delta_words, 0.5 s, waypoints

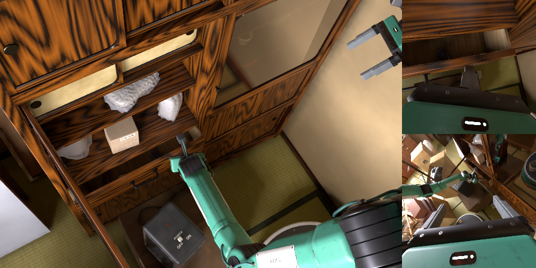R 489 943 643, -71 66 -25, -4 31 95, 110. L 73 1493 575, -9 85 51, 98 -1 19, 0. Camera 1581, 8 91 41, 100 -9 0

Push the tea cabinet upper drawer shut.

R right 0 tipaway 0 L left 21 up 1 away 34 tipaway 4 tipleft 1 open 1
